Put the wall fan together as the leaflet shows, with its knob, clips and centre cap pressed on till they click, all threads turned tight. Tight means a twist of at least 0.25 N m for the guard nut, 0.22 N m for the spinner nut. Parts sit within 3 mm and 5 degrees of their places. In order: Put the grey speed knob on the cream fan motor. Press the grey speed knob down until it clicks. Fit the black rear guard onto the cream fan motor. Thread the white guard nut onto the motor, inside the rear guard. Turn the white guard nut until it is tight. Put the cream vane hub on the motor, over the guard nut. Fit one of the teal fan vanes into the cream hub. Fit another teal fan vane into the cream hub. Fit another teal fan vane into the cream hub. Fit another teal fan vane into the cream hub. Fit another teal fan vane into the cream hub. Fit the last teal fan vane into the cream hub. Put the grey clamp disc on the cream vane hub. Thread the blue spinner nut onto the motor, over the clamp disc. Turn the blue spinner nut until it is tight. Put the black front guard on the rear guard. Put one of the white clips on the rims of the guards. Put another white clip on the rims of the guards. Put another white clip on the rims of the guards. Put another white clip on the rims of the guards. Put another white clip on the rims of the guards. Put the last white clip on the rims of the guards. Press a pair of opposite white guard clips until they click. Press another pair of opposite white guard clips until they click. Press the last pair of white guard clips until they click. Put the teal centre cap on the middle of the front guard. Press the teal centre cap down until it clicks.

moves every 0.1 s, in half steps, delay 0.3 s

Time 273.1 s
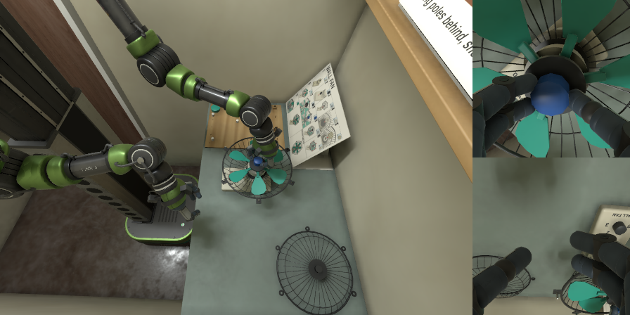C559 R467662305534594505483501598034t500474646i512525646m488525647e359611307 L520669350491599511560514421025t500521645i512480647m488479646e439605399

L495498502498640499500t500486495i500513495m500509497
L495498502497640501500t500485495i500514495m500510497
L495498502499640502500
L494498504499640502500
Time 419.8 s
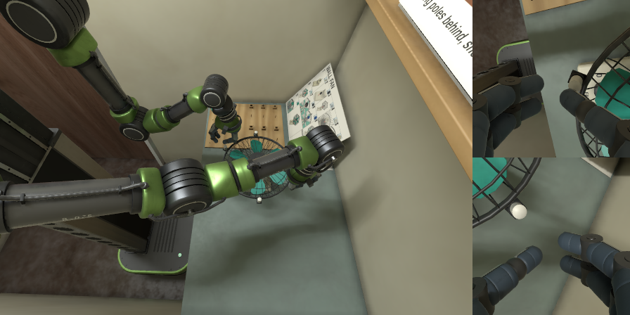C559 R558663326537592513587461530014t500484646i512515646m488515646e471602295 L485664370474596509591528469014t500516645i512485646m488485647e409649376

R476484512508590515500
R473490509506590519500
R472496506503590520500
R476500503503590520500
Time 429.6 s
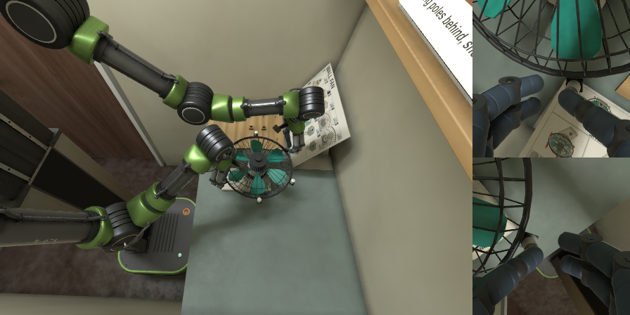C559 R486669330487596476453473416012t500486645i512515646m488515646e419644284 L553669365510596474466528590011t500513644i512485646m488485647e467618371

R497532496t500490504 L493536501t500511504
R496530495t500487506 L494536499t500515506
R497528494t500483507 Lt500518508
R498520495t500479509 L496526495t500521509
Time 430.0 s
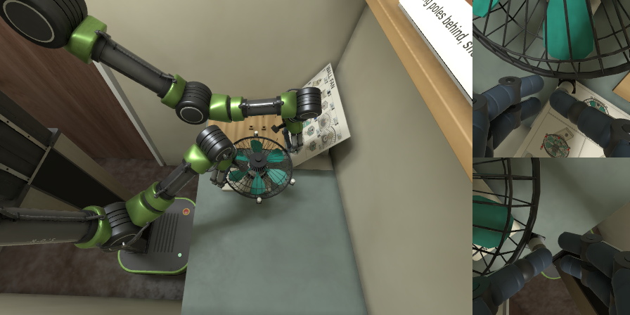C559 R487671331488596476453474416004t500494641i512515646m488515646e420644284 L552671367511596474466528590004t500506641i512485646m488485647e467619372

R497510492t500476509 L496514494t500524509
R496500491t500474510 L500502491t500527510
R497488489t500472509 L501492489t500528509
R497480492t500472508 L502482492t500527508
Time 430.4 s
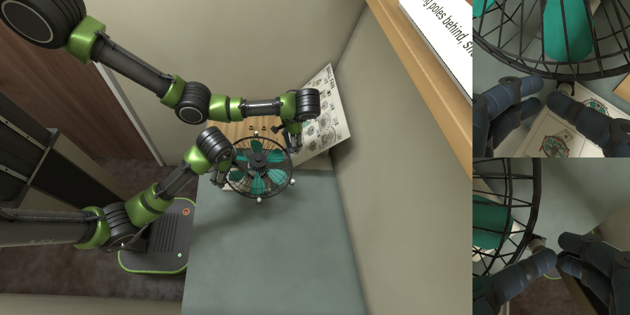C559 R487671331488596476453474416002t500496640i512515646m488515646e419644284 L552671366511596474466528590003t500505640i512485646m488485647e467619372

R498476495t500473506 L499478497t500525506
R500472500 L496474503
R499476506 L495480506t500516502
Rt500495500 L495488506t500508500
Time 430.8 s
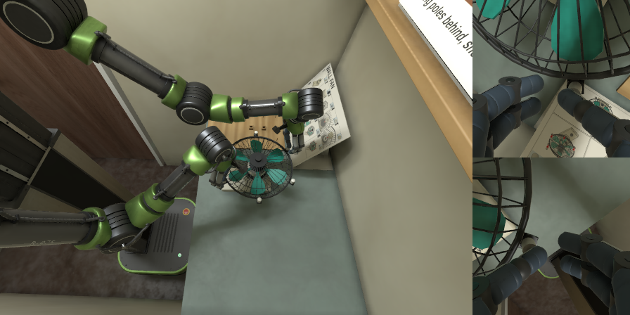C559 R486669328487596476454473416014t500484646i512515646m488515646e420644283 L553668364510596474467528590017t500519647i512485646m488485647e468618370

Rt500514497 Lt500489497
Rt500518496 L496494498t500482496
Rt500514497 Lt500484496
Rt500507498
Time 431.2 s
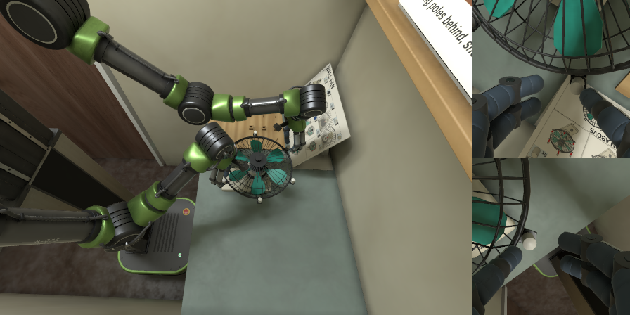C559 R486666330487596476454472416032t500466649i512515646m488515646e420644284 L553666365510596474466528590033t500535650i512485646m488485647e467618371

hold
R500500496 L498500504t500503500i500495501m500496500
R502502474504508497500 L495504527502498496500t500512500i500487500m500487499
R502502447509516496500 L490510555503494495500t500519500i500480500m500481499
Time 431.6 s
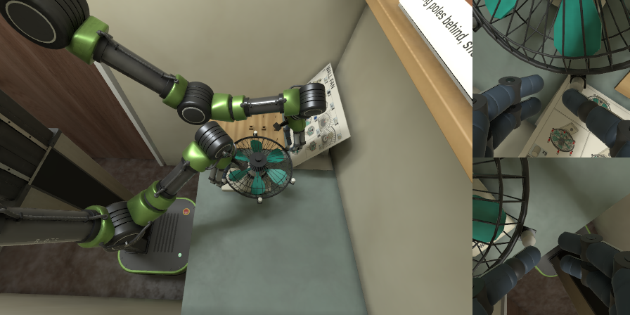C559 R486665329487596476454472416015t500483646i512515646m488515646e420644284 L553665365510596474466528590015t500517646i512485646m488485647e468618371

R505506417514526491500 L483518586504492493500
R507506395517532489500 L472524607505490491500i500491500
R509508383519538485500 L458528613508490493500m500496500
R509508378520538483500 L439530610509490496500
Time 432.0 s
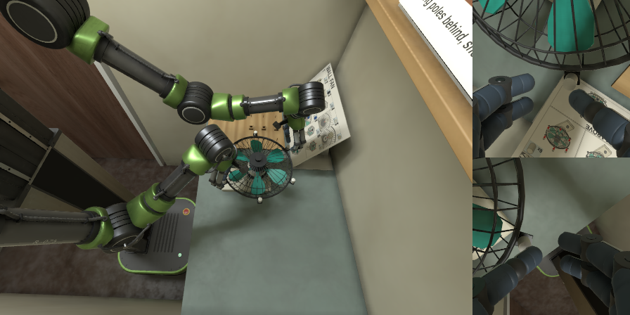C559 R487666325487597479449475418014t500483645i512515646m488515646e418645280 L552667370512596475465528589043t500531646i512470647m488471646e465620374

R507508378518538482500 L421532601509492500500
R507508382515536483500 L408534592510492503500
R507506400512532486500 L401536586509492505500
R505504421508526488500 L401538586508492506500
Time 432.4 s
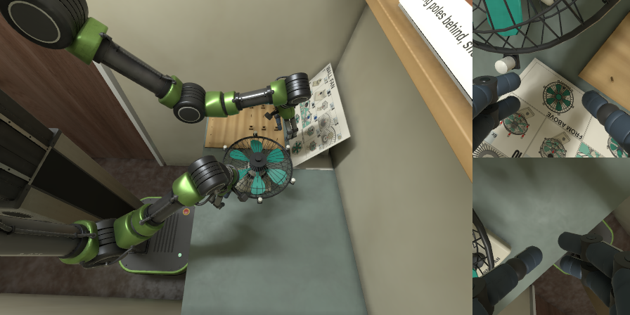C559 R489667307492599492432488428014t500483645i512515646m488515646e407648271 L546671388516596479461526588054t500536645i512465646m488465646e457628380

R502502452505516491500 L403540587506490505500
R499502475 L405540588506490505500
L405540588506490505500
L404538590506490505500
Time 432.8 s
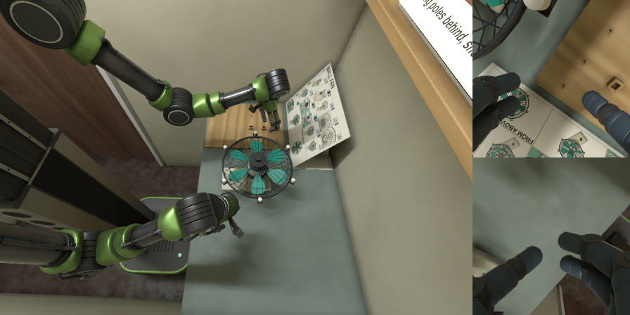C559 R490668291498600500420499440014t500483645i512515646m488515646e399649267 L531677402515598484457521588054t500536645i512465646m488465646e444636384

L406536591508490506500
L407534594508488506500
L408530592509486509500
L405528593509484509500
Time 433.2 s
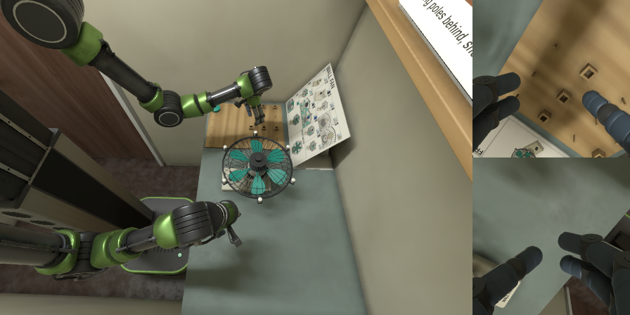C559 R490668290500600500419500442014t500483645i512515646m488515646e398649267 L516684417513598488451517586054t500536645i512465646m488465646e433642387

L402526589509486509500
L398530585509486509500
L395532581509488509500
L396534579509490509500
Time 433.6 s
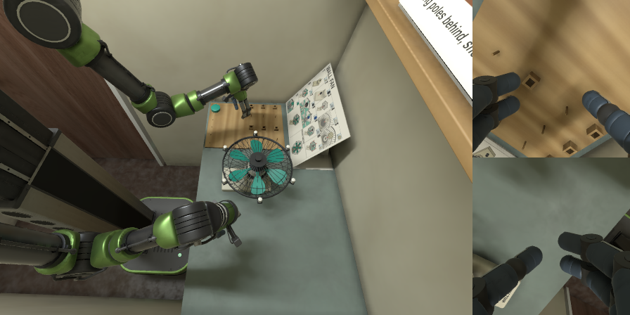C559 R490668290500600500419500441014t500483645i512515646m488515646e398649267 L501689432510599493444512582054t500536645i512465646m488465646e425644389

L397534577507490508500
L404532577505490507500
L418528568503492508500
L436522555502494505500
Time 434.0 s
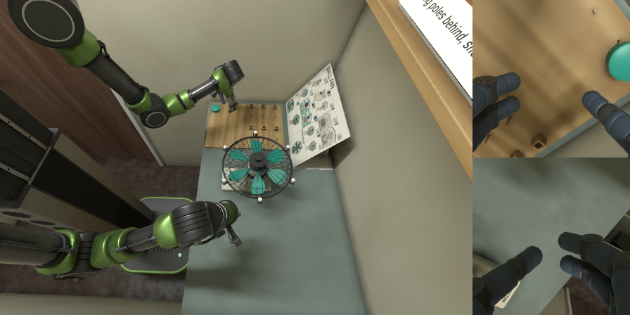C559 R490668290500600500419500441014t500483645i512515646m488515646e398649267 L485694446505600497439505579054t500536645i512465646m488465646e418646389

L458514534500496504500
hold
hold
hold
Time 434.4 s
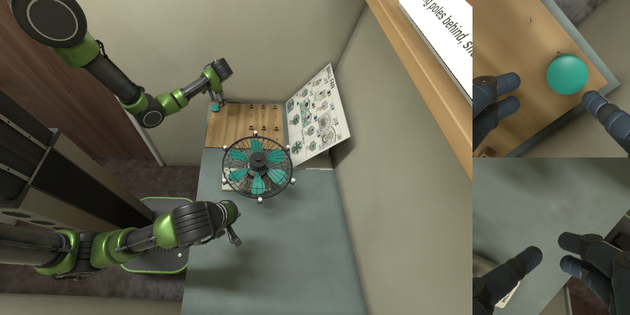C559 R490668290500600500419500441014t500483645i512515646m488515646e399649267 L472699456502600498435502576054t500536645i512465646m488465646e415647390

L498498499
hold
L500512500
L500538500
L501558498
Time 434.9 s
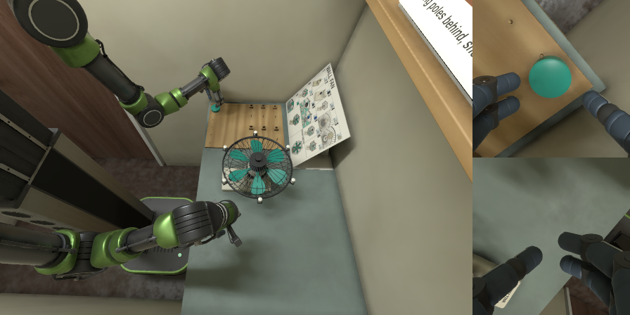C559 R490668290500600500419500441014t500483645i512515646m488515646e399649267 L470699458501600498435502576054t500536645i512465646m488465646e414647391

L501562498
L501548498
L498528499
hold
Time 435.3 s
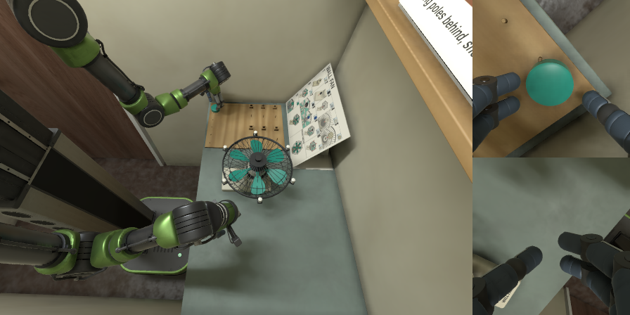C559 R490668290500600500419500441014t500483645i512515646m488515646e399649267 L471707458501600498435502576054t500536645i512465646m488465646e415647391

hold
L498500499
hold
Lt500496500i500504500m500504500
